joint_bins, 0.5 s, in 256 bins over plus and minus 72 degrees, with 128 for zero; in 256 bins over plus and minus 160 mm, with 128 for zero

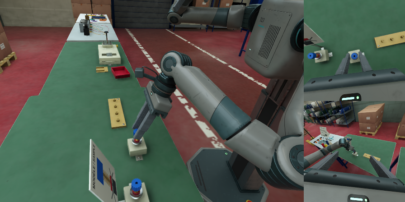R joints 82 31 -34 141 -99 90 68, 467 -24 466, 47 71 -53, 66 -68 -33, 128. L joints 46 44 -42 113 -135 100 56, 650 317 91, 40 7 -91, 19 -98 1, 36. Torso joints 781. Camera 631 749 496, -5 -84 -54, -100 1 6

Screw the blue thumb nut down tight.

128 128 128 128 128 128 128 255 144 125 117 105 152 136 139 71 128
